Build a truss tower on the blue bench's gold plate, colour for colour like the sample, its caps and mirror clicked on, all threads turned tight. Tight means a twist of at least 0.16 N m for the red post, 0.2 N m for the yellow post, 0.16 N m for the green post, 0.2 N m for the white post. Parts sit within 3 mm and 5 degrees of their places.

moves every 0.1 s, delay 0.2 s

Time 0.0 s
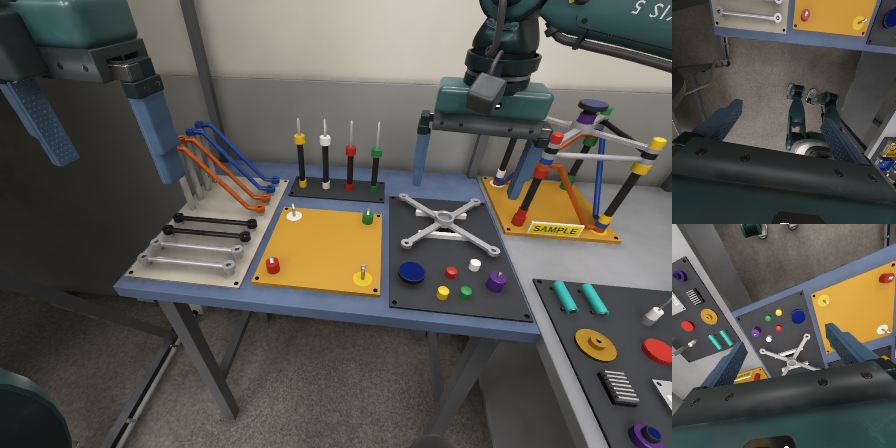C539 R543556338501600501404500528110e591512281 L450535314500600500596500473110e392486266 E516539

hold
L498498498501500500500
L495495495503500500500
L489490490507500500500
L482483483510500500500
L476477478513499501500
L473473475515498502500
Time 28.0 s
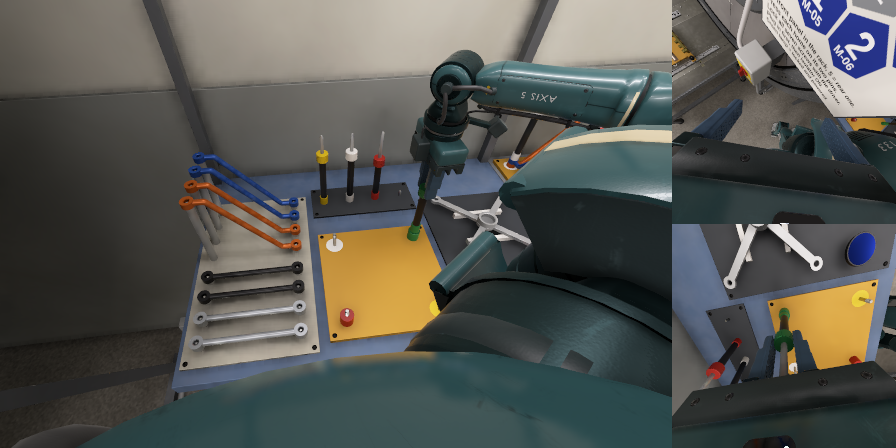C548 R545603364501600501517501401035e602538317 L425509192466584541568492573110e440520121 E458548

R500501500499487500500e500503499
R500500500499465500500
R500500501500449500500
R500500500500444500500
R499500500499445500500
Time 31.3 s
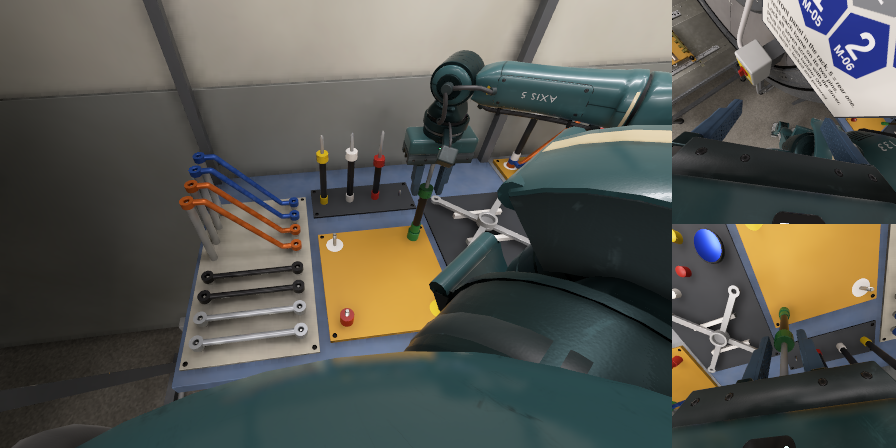C548 R544603364500600500400500496036e602538317 L425509192466584541568492573110e440520121 E458548

hold
R500500500500500500464
hold
hold
hold
R499500500500503500500
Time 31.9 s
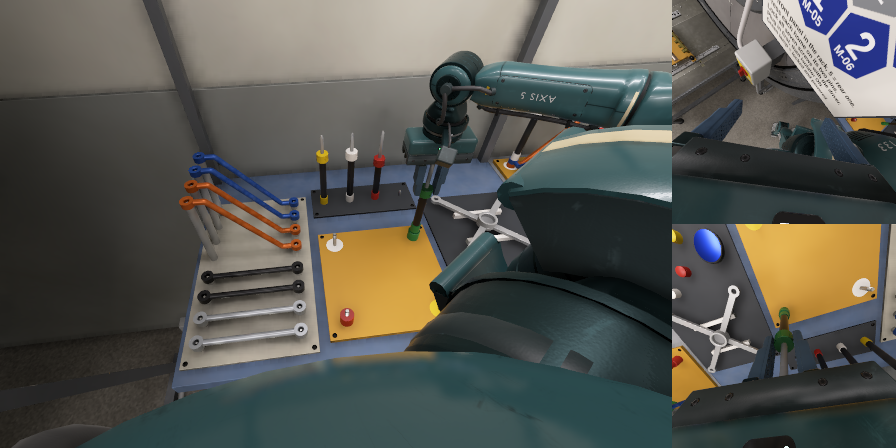C548 R544603364501600500400501496025e602538317 L425509192466584541568492573110e440520121 E458548

R499500500500523500500
R500500500500544500500
R500500500500553500500e499503499
R500500500500555500500
R500500500500556500500
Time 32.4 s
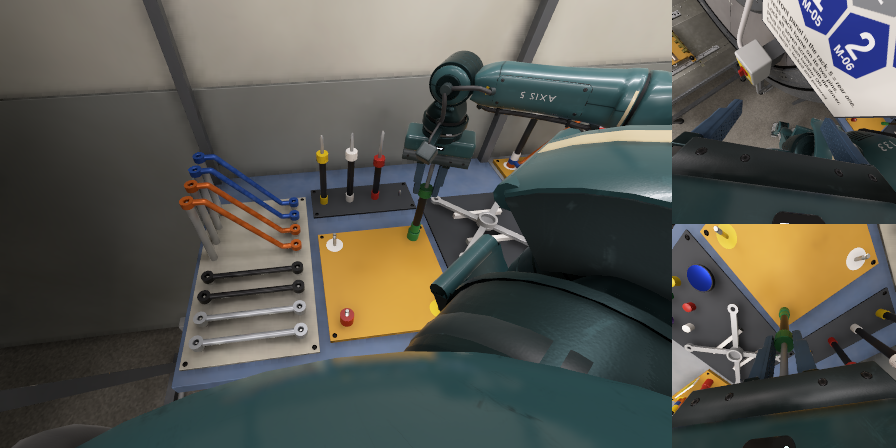C548 R544603364501600500412501548025e602538317 L425509192466584541568492573110e440520121 E458548

R500500500501556500500
R500500500501556500500
R500500499500556500500
R501500499500556500500e499502499
R501500499501556500500
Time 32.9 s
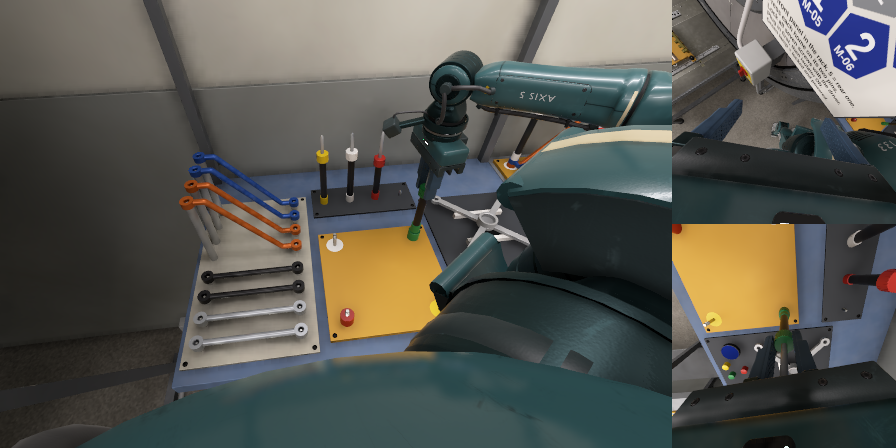C548 R544603365500600500497500600025e602538317 L425509192466584541568492573110e440520121 E458548

R501500499501556499500
R501500498500556499500
R500500498500555500500e499503499
R500500498500556500500
R500500498500555499500
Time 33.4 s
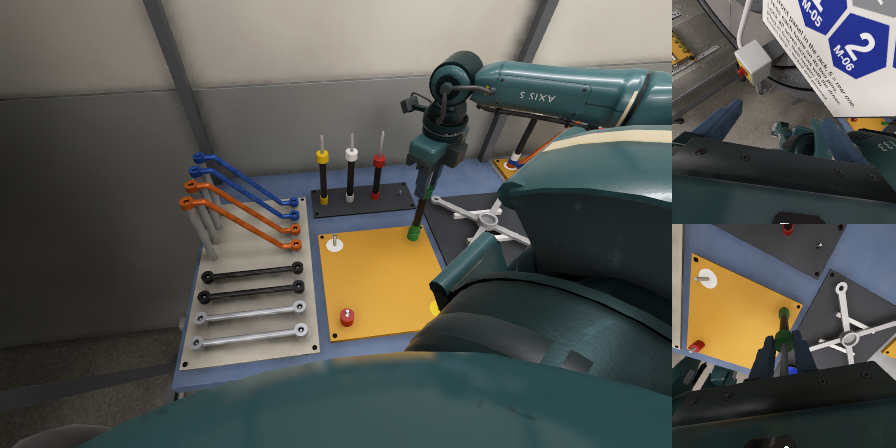C548 R544603365500600500585500553025e602539317 L425509192466584541568492573110e440520121 E458548

R500500497500556499500
R500500497500556500500
R499500497500555500500
R499500497500556500500e499503499
R499500497500556500500
